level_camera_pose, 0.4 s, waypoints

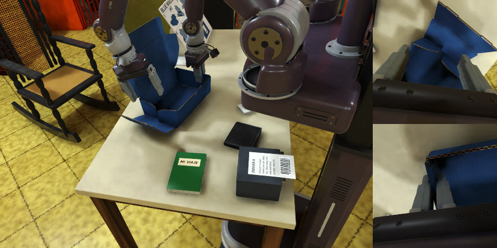R -4 579 934, 5 100 2, -53 4 -85, 12. L -177 473 700, 27 96 -5, -95 27 15, 87. Base. Camera 634, -7 66 75, 99 11 0
R499645484505600502447504415012 L456618425527596495405527515087 B500500500

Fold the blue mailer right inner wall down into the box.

R499645484506600502447505415000 L461625434524596486417528549094
